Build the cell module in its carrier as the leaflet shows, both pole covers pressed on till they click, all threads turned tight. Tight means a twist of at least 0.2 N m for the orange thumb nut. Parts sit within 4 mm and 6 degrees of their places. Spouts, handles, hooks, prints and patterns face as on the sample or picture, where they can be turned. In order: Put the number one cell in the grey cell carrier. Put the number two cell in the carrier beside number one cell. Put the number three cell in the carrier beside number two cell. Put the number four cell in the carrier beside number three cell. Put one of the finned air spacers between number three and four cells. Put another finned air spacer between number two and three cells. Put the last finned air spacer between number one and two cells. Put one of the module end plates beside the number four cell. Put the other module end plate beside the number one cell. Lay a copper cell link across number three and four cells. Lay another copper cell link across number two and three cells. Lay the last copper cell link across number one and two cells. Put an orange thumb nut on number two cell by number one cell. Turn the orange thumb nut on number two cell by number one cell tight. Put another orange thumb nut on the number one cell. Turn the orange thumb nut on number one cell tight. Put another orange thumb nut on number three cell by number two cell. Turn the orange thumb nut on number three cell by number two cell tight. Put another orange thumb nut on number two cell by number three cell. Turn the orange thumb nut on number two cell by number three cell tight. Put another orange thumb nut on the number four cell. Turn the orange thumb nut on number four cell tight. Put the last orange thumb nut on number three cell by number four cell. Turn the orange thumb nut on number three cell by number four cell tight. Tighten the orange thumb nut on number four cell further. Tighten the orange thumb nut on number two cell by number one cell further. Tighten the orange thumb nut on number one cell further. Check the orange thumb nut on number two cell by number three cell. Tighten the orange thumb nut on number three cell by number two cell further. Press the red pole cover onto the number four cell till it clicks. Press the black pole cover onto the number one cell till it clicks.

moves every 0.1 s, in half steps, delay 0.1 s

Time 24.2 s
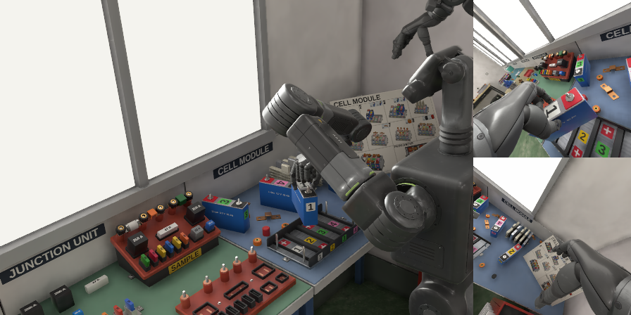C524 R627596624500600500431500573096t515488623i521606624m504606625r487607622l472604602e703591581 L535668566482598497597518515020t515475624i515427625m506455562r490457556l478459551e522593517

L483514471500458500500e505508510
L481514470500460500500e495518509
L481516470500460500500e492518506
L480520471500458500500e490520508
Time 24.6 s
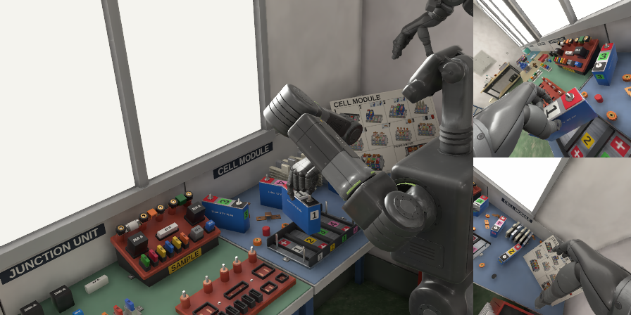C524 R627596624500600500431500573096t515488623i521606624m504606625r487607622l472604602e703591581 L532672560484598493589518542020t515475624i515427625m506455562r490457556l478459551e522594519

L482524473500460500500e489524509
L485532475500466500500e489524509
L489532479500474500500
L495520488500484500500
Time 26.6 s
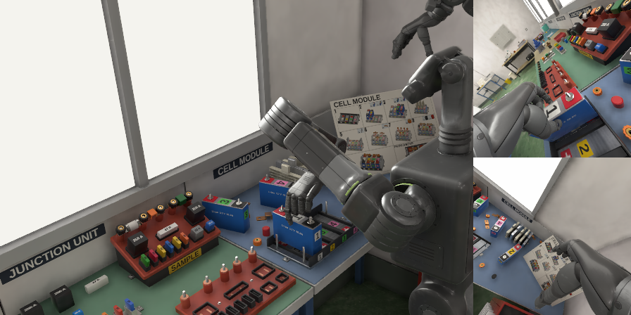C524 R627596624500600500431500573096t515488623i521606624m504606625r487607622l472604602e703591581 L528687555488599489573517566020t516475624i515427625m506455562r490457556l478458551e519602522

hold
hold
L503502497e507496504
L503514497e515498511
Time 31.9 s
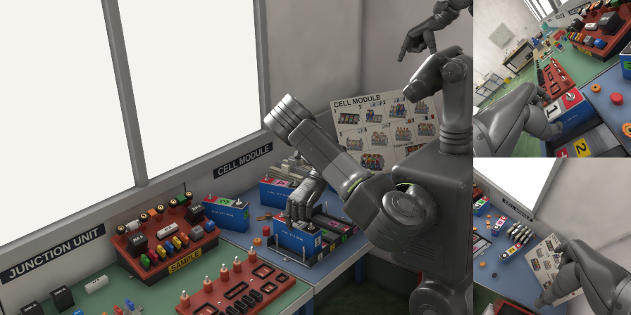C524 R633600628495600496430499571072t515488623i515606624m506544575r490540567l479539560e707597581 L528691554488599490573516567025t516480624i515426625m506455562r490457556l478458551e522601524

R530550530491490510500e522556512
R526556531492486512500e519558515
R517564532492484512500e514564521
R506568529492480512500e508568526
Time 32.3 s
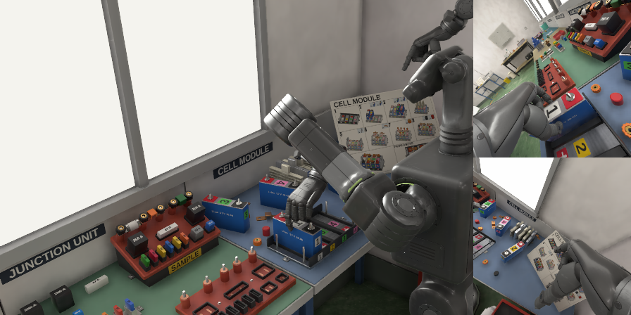C524 R639610634489599490425498566072t515488623i515606624m506544575r490540566l479539560e711608584 L528691555487599490573516567025t516480624i515426625m506455562r490457556l478458551e522601524

R493576529492478512500e500570533
R480576525493474510500e493564534 Li500505499
R466578520495470512500e485566540
R451576515496468510500e478562542
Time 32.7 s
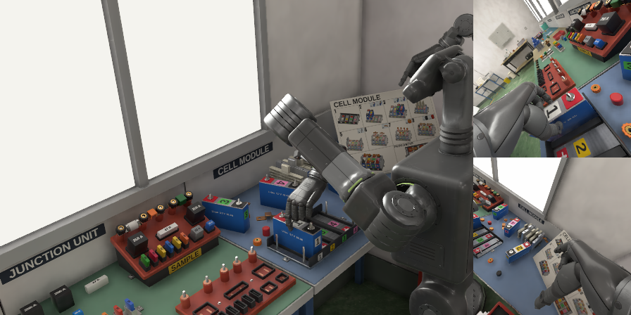C524 R638625640482597482416495554072t515488623i515606624m506544575r490540566l479539560e712621590 L528691555487599490573516567025t516480624i515426625m506455562r490457556l478458551e522601524

R437574510499464510500e470556545
R428570502500462508500
R418562496502462507500 Li501504500
R412554490506460505500e450530547 L500498500e503502503
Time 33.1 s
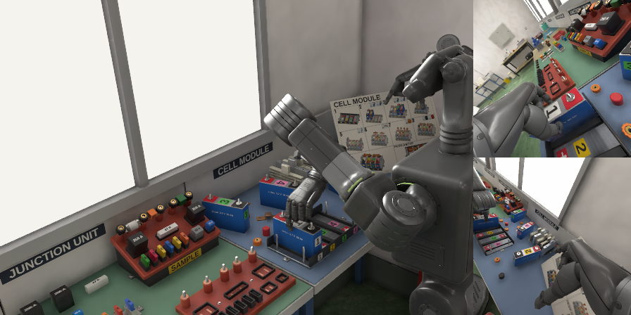C524 R626640642481595476406489532072t515488623i515606624m506544575r490540566l479539560e706633599 L528692555487599490573516567025t516480624i514427625m506455562r490457556l478458551e522601524

R409548485509460505500e447518544 Le503500503
R405540479512458505500e444506544
R407540475513458501500e440502543
R416530473514462499500e442492537
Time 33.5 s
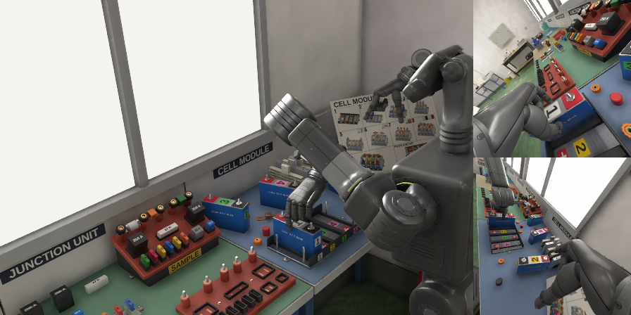C524 R609651640484596476401485504072t515488623i515606624m506544575r490540566l479539560e695638608 L528691555487599490573516567025t516480624i515426625m506455562r490457556l478458551e522601524

R423524471515464498500e444484533
R429520471515466498500e444480530 Li501505499
R438516474517468496500e449478524
R448514477517472496500e456472519
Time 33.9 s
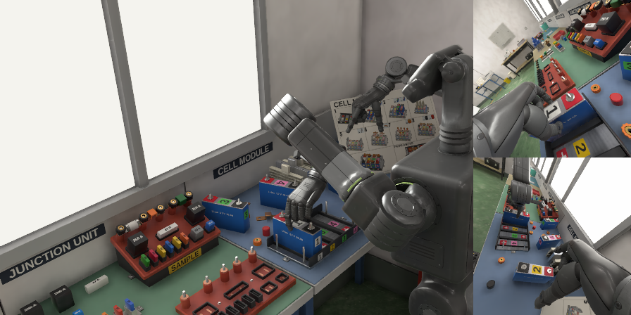C524 R593657635491598482404487477072t515488623i515606624m506544575r490540566l479539560e683635615 L528692555488599490573516567025t516480624i515426625m506455562r490457556l478458551e522601524

R456510480517474496500e460470515
R464508483515478495500e465472512
R470504486514482496500e469474510
R478504488511486497500e476476505 Le503502503
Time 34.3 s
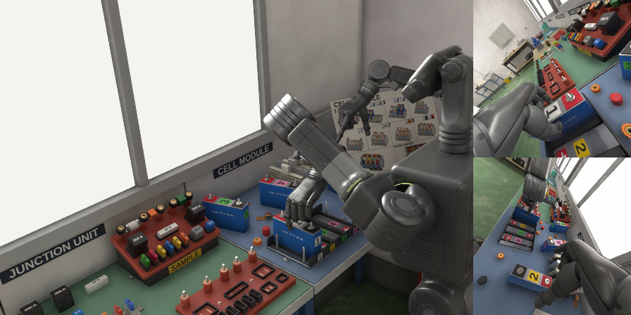C524 R584659632497600492409494458072t515488623i515606624m506544575r490540566l479539560e674629618 L528691555488599490573516567025t516480624i515427625m506455562r490457556l478458551e523601524

R484502491508488497500e482478502
R490502493508490497500 Li500504500
R491496495
hold
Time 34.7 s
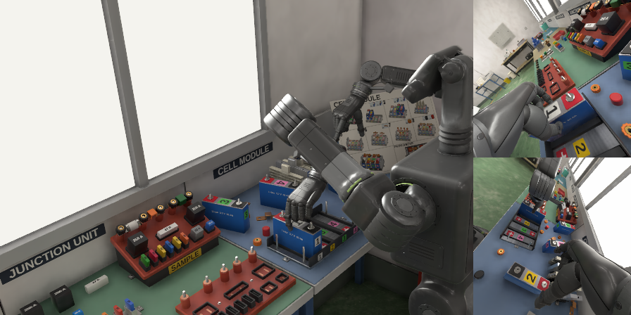C524 R580660631500600499413499450072t515488623i515606624m506544575r490540566l479539560e670625619 L528692555488599490573516567025t516480624i515427625m506455562r490457556l478458551e523601524

hold
Li500505499
hold
R501498496
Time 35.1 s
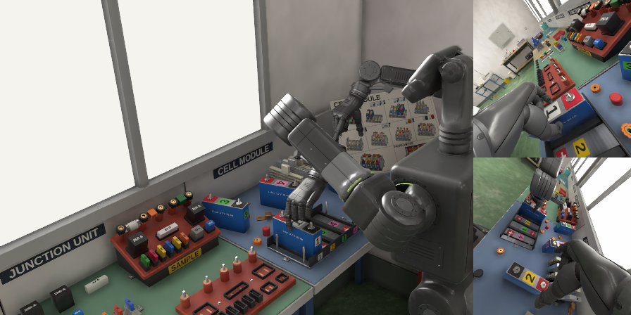C524 R580660631500600500414500450072t515488623i515606624m506544575r490540566l479539560e670625619 L528692555487599490573516567025t516480624i515427625m506455562r490457556l478458551e523601524

R501496493
hold
hold
hold
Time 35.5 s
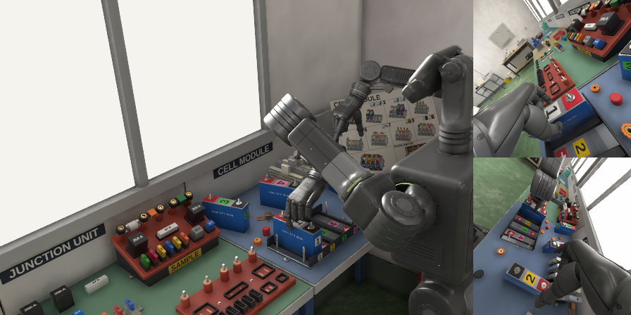C524 R580660630500600500414500450072t515488623i515606624m506544575r490540566l479539560e670625619 L528692555487599490573516567025t516480624i514427625m506455562r490457556l478458551e523601524

R500518497t500503501i500497501 L501476499i501503499e490502493
R500542497t500509502i500492502 L498452496e486484479
R501570499501498499500t500511501i500489501 L481428485e488458462
R501580499t500512500i500488500 L460420475501500499500t500501500i500500501m500501502r500501502l500501501e484444446
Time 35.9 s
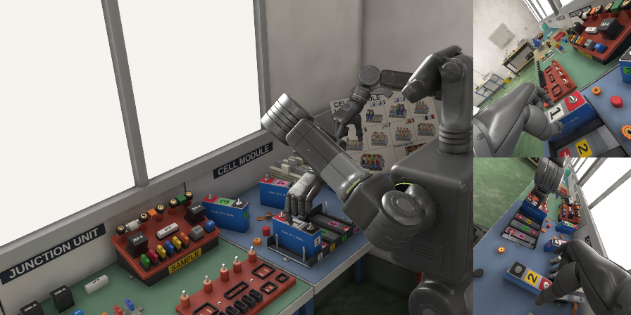C524 R580666630500600500414500450063t515494625i515599625m506544575r490540566l479539560e670626619 L528686555488599490573516567023t516481624i515430624m506455562r490457556l478458551e521600522

R501576496t500510500i500489500 L434426462501500496500t500502500i500497501m500501506r500502503l500501503e466450427
R498556496t500511500i500489500 L417440452503498494500t500501500i500497501r501503505l501502506e455464416
R497528497t500506500i500494500 L405456447504498496500m500500506r500501506l501501503e450476412
Rt500504500i500496500 L404460446503500497500t500499500i500499500m500500506l500500502e454480410
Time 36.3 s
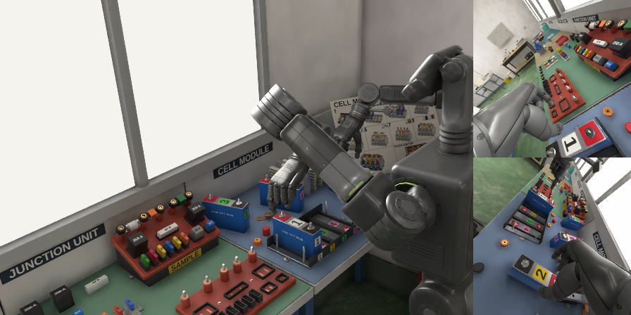C524 R580680630500600500414500449041t515508625i515584625m506544575r490540566l479539560e671631620 L514672548491599491573513567025t516482624i515427625m506456568r490460560l478460555e515590508

Ri500497500 L401464446503500497500i500499500m500501505r500500504l501502503e457488410
Rt500511499i500488499m500500498r500501498l500500498 L402468444503500497500r500500502l501502503e453504409
Rt500499500i500499500m501500500r500501500l500500499 L399472444504500496500r500500502l501501503
Rt500499500i500504500 L399476444504500496500m500500501
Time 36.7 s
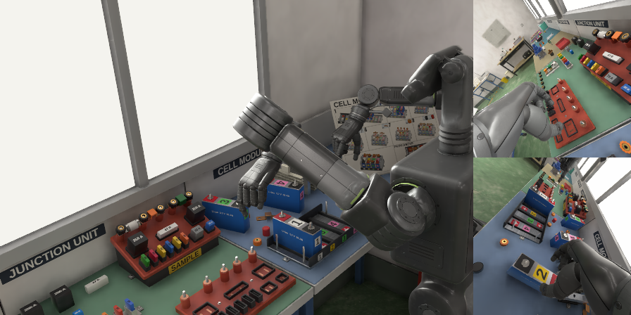C524 R580680631500600500414500449030t515514624i515576625m506544574r490540565l479539559e671631620 L495666537494600494573509567025t516481624i515426625m506457573r490460565l479462558e505588490

Rm500500501r500500501l500500501 L398478443
L401482443504500498500
L399484444506500497500
L399488444504500496500e475534432
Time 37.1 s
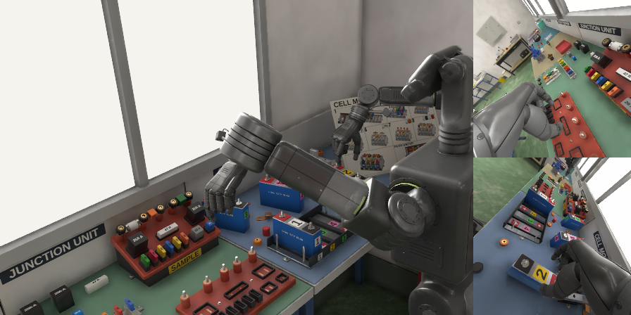C524 R580680631500600500414500449037t515511625i515582625m506544574r490540566l479539560e671631620 L474662527497600497573505568025t516481624i515426625m506457574r490459566l479461559e499591472

L399494444503500497500e476542440
L404502446503500497500e475550448
L421514456504500498500e479546457
L444522466e483540474
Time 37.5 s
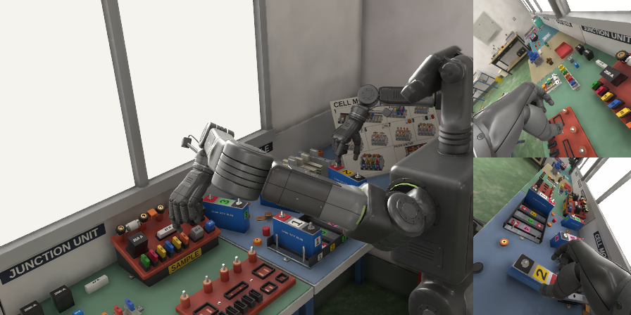C524 R579680630500600500414500449037t515511625i515582625m506544574r490540566l479539560e671631620 L454662516500600499574501568025t516481624i515426625m506457574r490459566l479461559e494599460

L472518483t499500500e491524486
L493506493500500500500
hold
hold
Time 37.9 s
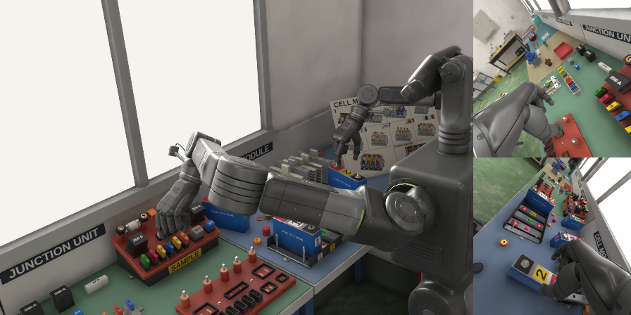C524 R579680630500600500414501449037t515511625i515582625m506544574r490540566l479539560e671631620 L449665513501600500574500568025t515481624i515426625m506457574r490459566l479461559e491605456

hold
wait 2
L503498500
hold
hold
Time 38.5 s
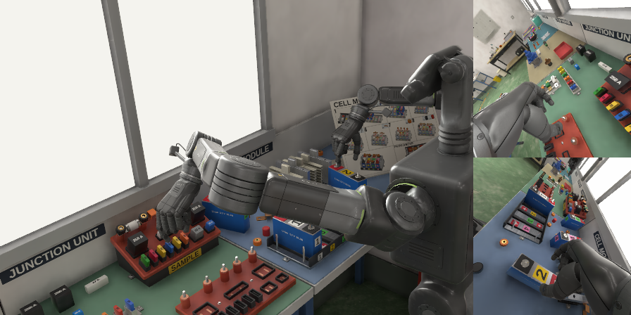C524 R579680630500600500414500449037t515511625i515582625m506544574r490540566l479539560e671631620 L449665513501600499574500568025t515481624i515426625m506457574r490459566l479461559e491605456

hold
R501512499
R501528501
R503542500
R501542501
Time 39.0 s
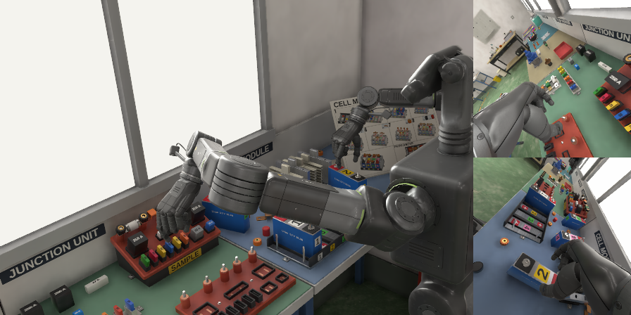C524 R580683631501600500414501449037t515511625i515582625m506544574r490540566l479539560e671632620 L449665513501600499574500568025t515481624i515426625m506457574r490459566l479461559e491605456

R501538499
R501530499
hold
R501504499
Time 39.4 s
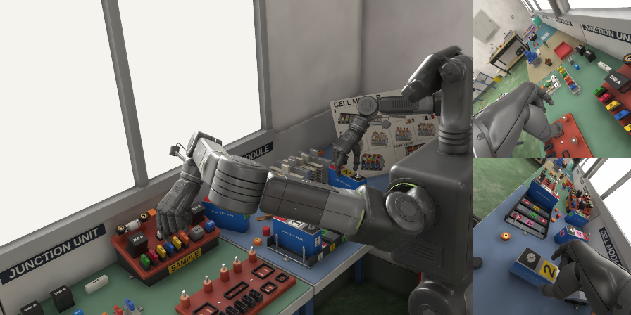C524 R580691631500600500414500449037t515511625i515582625m506544574r490540566l479539560e670635620 L449665513501600499574500568025t515481624i515426625m506457574r490459566l479461559e491605456

R501498499
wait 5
R501498501
hold
hold
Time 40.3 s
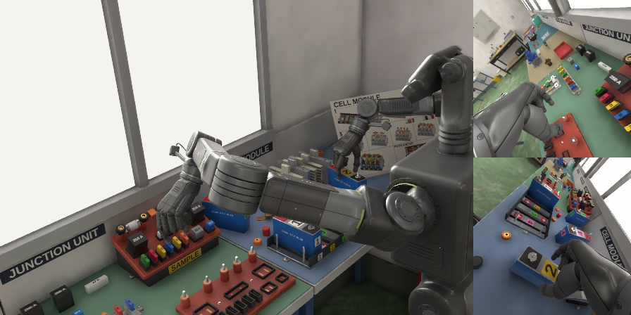C524 R580692631500600500414500449037t515511625i515582625m506544574r490540566l479539560e671636620 L449665513501600499574500568025t515481624i515426625m506457574r490459566l479461559e491605456

hold
Rt500507500i500494500
Rt500512500i500489500
Rt500512500i500488500
Rt500511500i500488500
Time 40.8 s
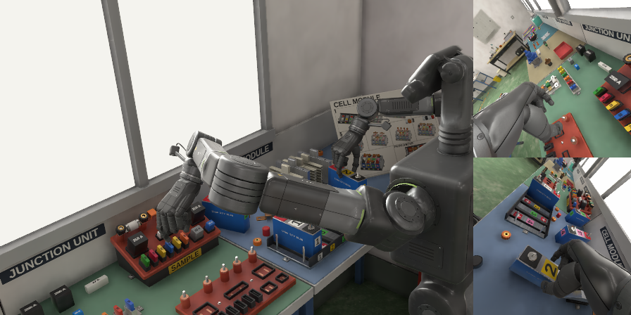C524 R580692631500600500414500449025t515519625i515575625m506544574r490540566l479539560e671636620 L449665513501600499574500568025t515481624i515426625m506457574r490459566l479461559e491605456

Rt500501499i500497499
R501498499t501518495i502481495m500500498r500500498l500500498
Rt503534487i505465486m500500497r500500497l501500497
Rt505542482i507458481m500500497r500500497
Rm500500497r500500497l501501497
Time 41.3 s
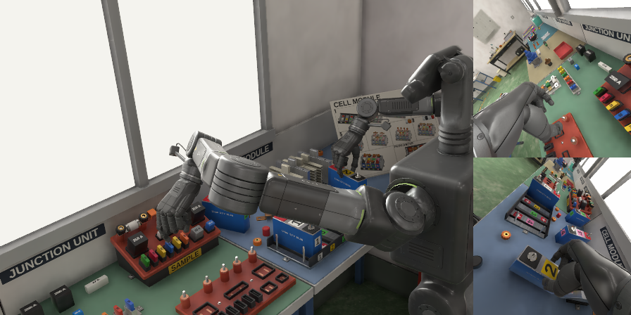C524 R579692631500600500414500449020t515523624i516572625m506544573r490540565l479539558e670636620 L449665513501600499574500568025t515481624i515426625m506457574r490459566l479461559e491605456

Rt504542481i505457479m500500497r500500497
Rm500500497r500500497l500500498
Ri507456479m500500497r500500497l500500498
hold
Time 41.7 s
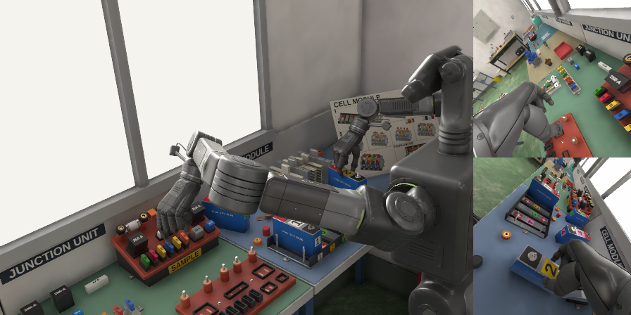C524 R580692631500600500414500449018t515524624i516572625m506544569r490540561l479540555e671636620 L449665513501600499574500568025t515481624i515426625m506457574r490459566l479461559e491605456

R500492497m500500497r500501497l500501498 L501498499
R498470493500504500500e504484498
R494444489500512500500m500500497r500501498l500501498e508476497
R488426481500524503500e517470493
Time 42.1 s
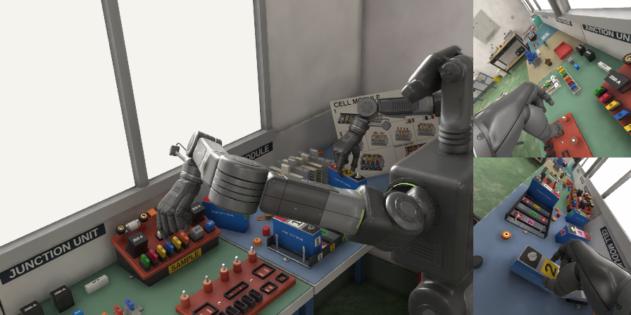C524 R580691631501600500414501449019t515524624i516572625m506544565r490541558l478541552e671635620 L449665513501600499574500568025t515481624i515426625m506457574r490459566l479461559e491605456

R484422470501534501500
R482436463500540500500m500501499r499501499l500501499
R480452463500542500500
R478468464500542500500
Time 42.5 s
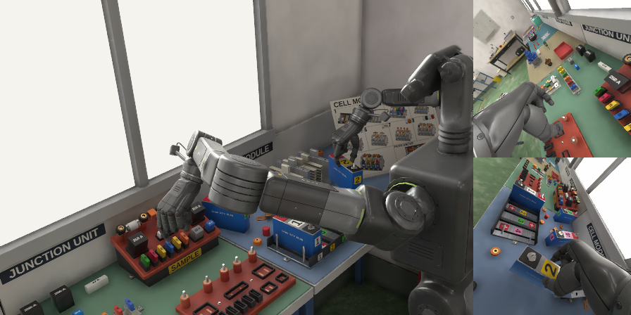C524 R577679626501600500405501469019t515524624i516572625m506544563r490542557l478541551e674629619 L449665513500600499574500568025t515481624i515426625m506457574r490459566l479461559e491604456

R477472466501542501500
R478474464500542500500
R481476464499542501500
R481478464499542501500
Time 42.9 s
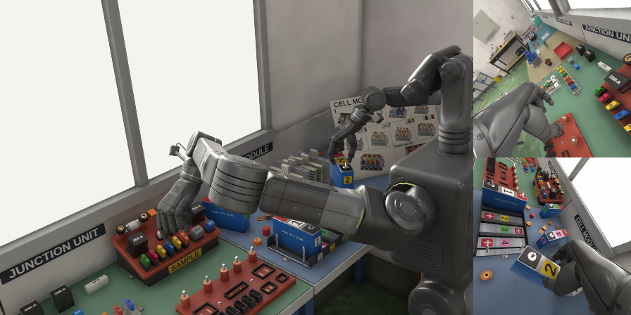C524 R572675620501600500400501497019t515524624i516572625m506545563r490542556l478542550e674626618 L449665513501600499574500568025t515481624i515426625m506457574r490459566l479461559e491604456

R481480464500542500500e476472503
R481480464500542500500e468468503
R481482464500542500500
R480484466500542500500
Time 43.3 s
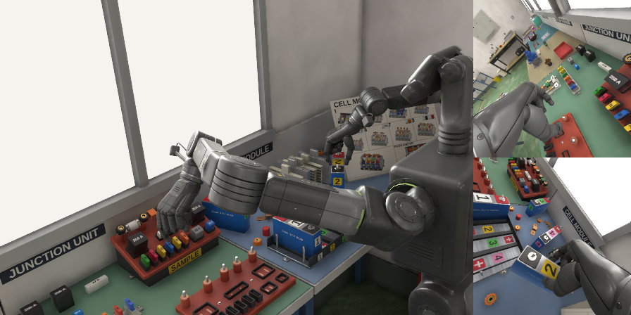C524 R568673613501600500403501526019t515524624i516572625m506545563r490542556l478542550e670622619 L449665513501600499574500568025t515481624i515426625m506457574r490459566l479461559e491605456

R480486466500544500500
R480484466500544500500
R481484464500542500500
R481486464501542501500
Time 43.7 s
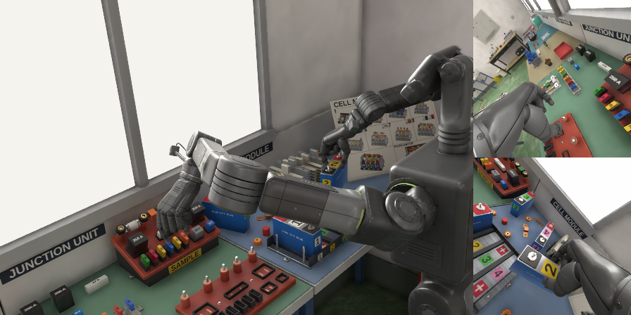C524 R564671606501600500415501553019t515524624i516572625m506545563r490542556l478542550e660617620 L449665513501600499574500568025t515481624i515426625m506457574r490459566l479461559e491605456

R481488464501542501500
R481490464500542500500e422470491
R481490464500542500500e420470487
R483490466500542500500e421472483
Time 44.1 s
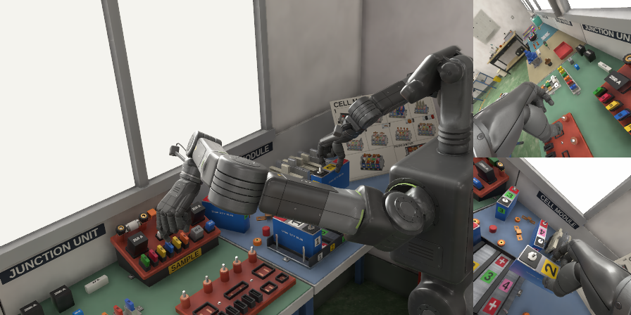C524 R560671599501600500433500575019t515524624i516572625m506545563r490542556l478542550e645612619 L449665513501600499574500568025t515481624i515426625m506457574r490459566l479461559e491604456

R483492466500542500500e421478480
R481492467500542500500e421482477
R481492467500542500500e422482473
R483492466500542500500e426486471
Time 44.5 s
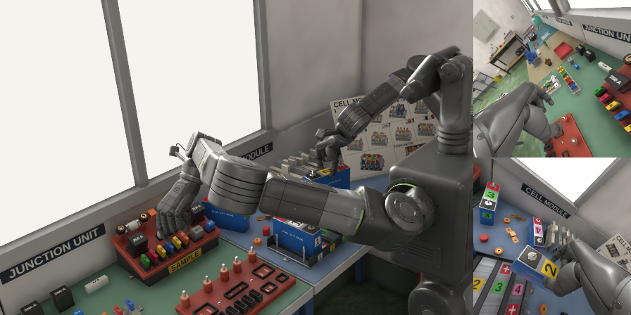C524 R556671592501600500458500591019t515524624i516572625m506545563r490542556l478542550e629608616 L449665513501600499574500568025t515481624i515426625m506457574r490459566l479461559e491605456

R483494466500542500500e428492470
R483494466500540500500e433484464
R484496467500540500500e437470454
R484496467500542500500e441472452
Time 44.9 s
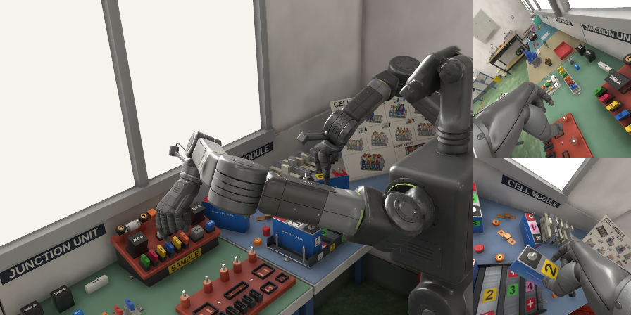C524 R551671586501600500486501599019t515524624i516572625m506545563r490542556l478542550e614605609 L449665513501600500574500568025t515481624i515426625m506457574r490459566l479461559e491604456

R484496467500542500500e442486456
R483496468500542500500e445494459
R483498468499542501500e449484452
R484500467501542501500e451488450
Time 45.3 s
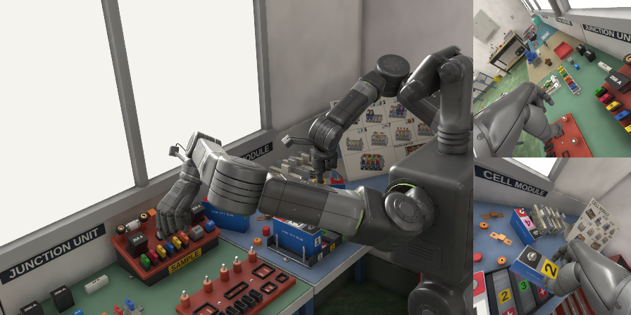C524 R547672579501600499515500599019t515524624i516572625m506545563r490542556l478542550e603602601 L449665513501600500574500568025t515481624i515426625m506457574r490459566l479461559e491604456

R483500466501540501500e451492447
R483500466500540500500
R483500468499542501500e456532474
R484504467499542501500e456562490
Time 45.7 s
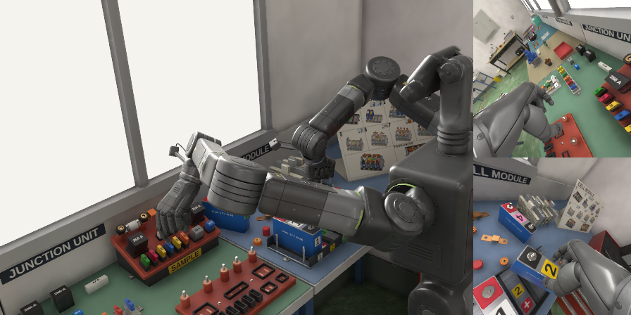C524 R543674572500600500542500591019t515524624i516572625m506545563r490542556l478542550e593601591 L449665513501600500574500568025t515481624i515426625m506457574r490459566l479461559e491604456

R486510468500540500500e459570492
R486516471500536500500t506541481r500501500e463532472
R489522474500532500500e471470442
R493514483501520501500e482456446
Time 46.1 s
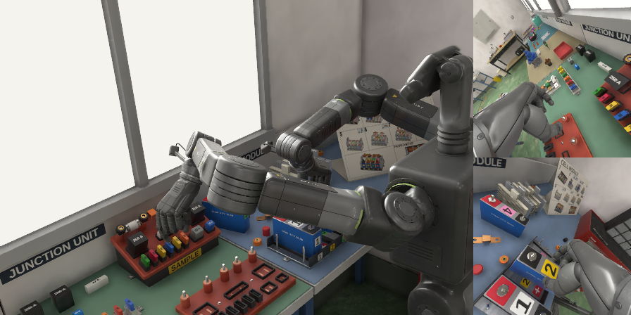C524 R539677566500600499566500575019t515524624i516572625m506545563r490542556l478542550e585612588 L449665513501600499574500568025t515481624i515426625m506457574r490459566l479461559e491604456

R500502494e493478475
R504498501e497498494
R504498504e499500499
R504500501e498498496
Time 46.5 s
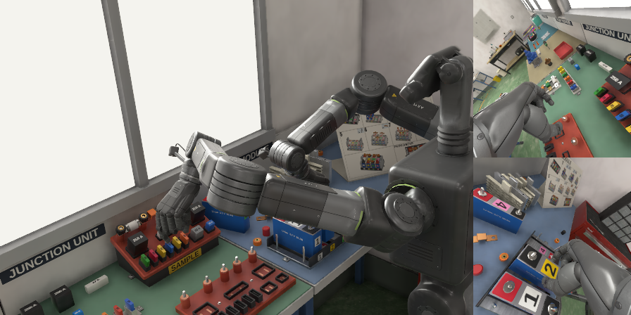C524 R538681564500600500572500569019t517524624i516572625m506545563r490543556l478542550e583607582 L449665513501600500574500568025t515481624i515426625m506457574r490459566l479461559e491604456

R504498498e498498496
Re497500494
hold
R503490500
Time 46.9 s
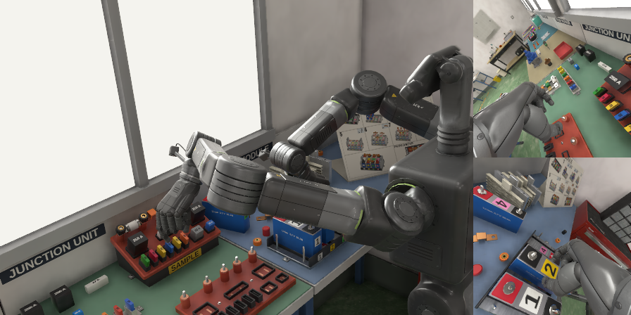C524 R538682564500600500572500569019t517524624i516572625m506545563r490543556l478542550e583607582 L449665513501600499574500568025t515481624i515426625m506457574r490459566l479461559e491604456

hold
hold
hold
hold
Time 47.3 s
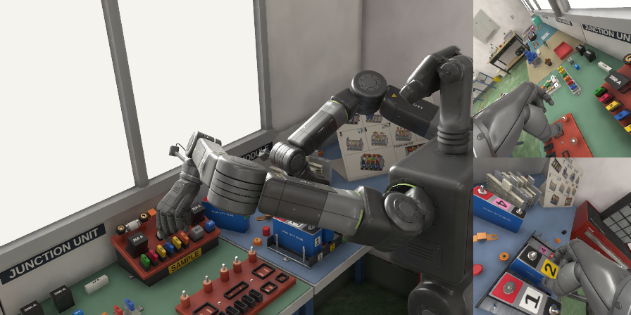C524 R538682564500600500572500569019t517524624i516572625m506545563r490543556l478542550e583607582 L449665513501600500574500568025t515481624i515426625m506457574r490459566l479461559e491604456

R506492500
hold
hold
hold
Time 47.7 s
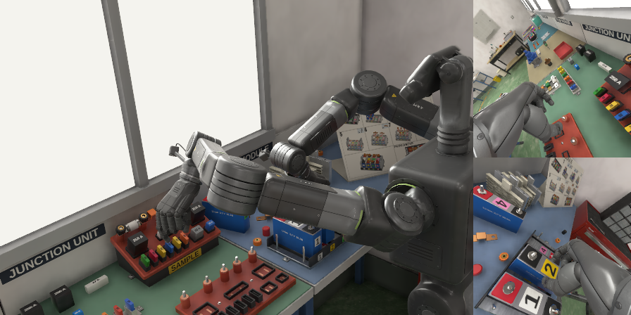C524 R538682564500600500572500569019t517524624i516572625m506545563r490543556l478542550e583607582 L449665513501600500574500568025t515481624i515426625m506457574r490459566l479461559e491604456

R503496500499498499500
R501504499
R501510499499498499500e493522505
R501508499
